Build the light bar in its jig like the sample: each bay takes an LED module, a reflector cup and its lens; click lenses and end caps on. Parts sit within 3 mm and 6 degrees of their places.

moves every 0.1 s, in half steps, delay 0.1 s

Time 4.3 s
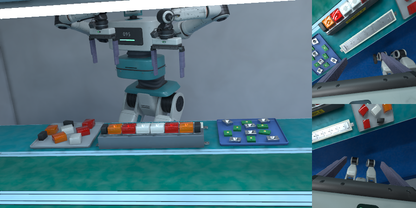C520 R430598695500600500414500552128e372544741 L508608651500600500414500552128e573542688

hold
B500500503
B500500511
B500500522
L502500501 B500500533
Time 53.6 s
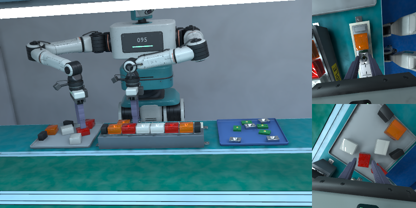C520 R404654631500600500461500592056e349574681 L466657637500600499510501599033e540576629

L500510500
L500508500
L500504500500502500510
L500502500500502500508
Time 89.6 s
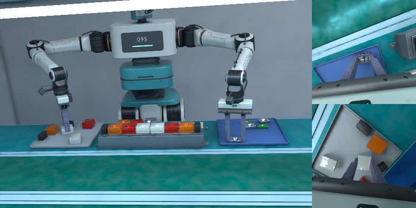C520 R384661639500600500465500594045e343575699 L570664585501600500405500531045e595577653

L499460504
L483460527500498500500e519478518
L465472555500494500500e529480531
L451480575500494500500e528486537
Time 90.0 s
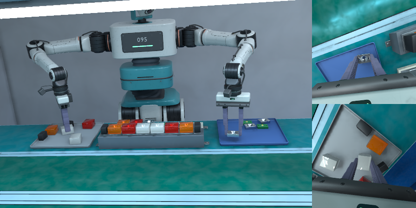C520 R384661639500600500465500594045e343575699 L567656591501600499404501529045e599573657

L441484584502494501500e524490531
L432488585502494501500e515494521
L426490582502494501500e508494512
L423494579504494501500
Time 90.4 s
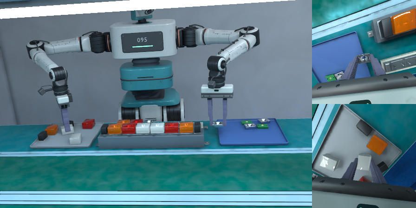C520 R384661639500600500465500594045e343576699 L552653609501600499403501525045e604571662

L418494575504494501500
L412494568501494503500
L410496563501492503500
L406496557502492501500e454494447
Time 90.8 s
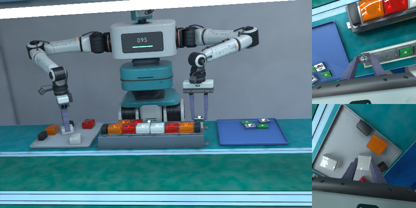C520 R384661639500600500465500594045e343576699 L533652625500600499402501519045e600572657

L401498549502494501500e441492438
L396500538501494503500e431496436
L397502530501494503500
L406502514500494500500
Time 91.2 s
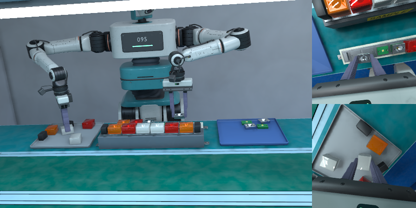C520 R384661639500600500465500594045e343575699 L511652634501600500401501515045e584571643

L419506504500494500500
L439510497499496502500
L457512494499496502500
L478508496
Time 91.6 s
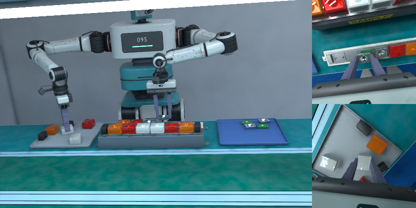C520 R384661639500600500465500594045e343575699 L497654634501600500401501511045e570573635

hold
L500500500499500502500
hold
L500502500
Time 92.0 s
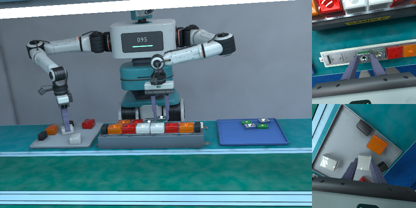C520 R384661639500600500465500594045e343575699 L496654634500600500401500510045e570573635

L500506500
L503508499
L503510499
L500510500
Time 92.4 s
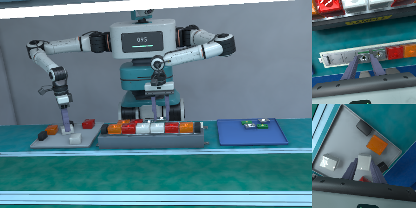C520 R384661639500600500465500594045e343575699 L496656634500600500401500510045e570574635

L500510500
L500510500
L500512500
L500512500
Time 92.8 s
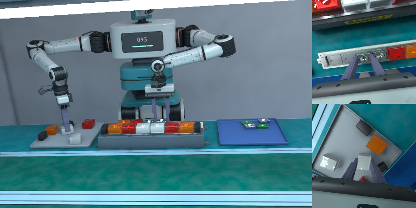C520 R384661639500600500465500594045e343575699 L496658634500600500401500510045e570575635

L500508500
L500504500500500500510
L500502500500500500504
hold
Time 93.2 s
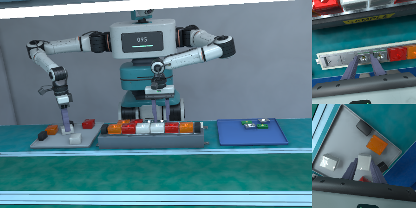C520 R384661639500600500465500594045e343575699 L496659634500600500401500510045e569576635

hold
hold
hold
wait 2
R500480500 L500480500
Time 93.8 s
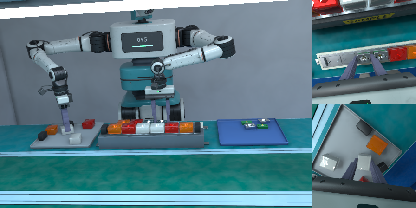C520 R384661639500600500465500594045e343575699 L496659634500600500401500510049e569576635

R504460500 L504462500e508474501
R526456500500504500500e497494501 L526462500e527472513
R552462499500510500500e506492470 L553470497e552480527
R577470496502512501500 L579482497e578486542
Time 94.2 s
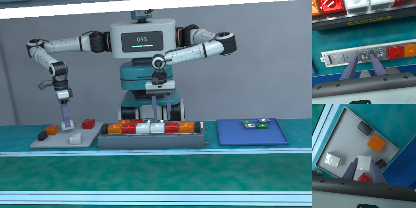C520 R388654639500600499467501594045e344574697 L500653634500600500401500510049e576571638

R594476497500512500500 L594492497500500500507
R600484497500512500500 L600498497
R600488497501512498500 L602500498
R600488497501512498500 L601502495
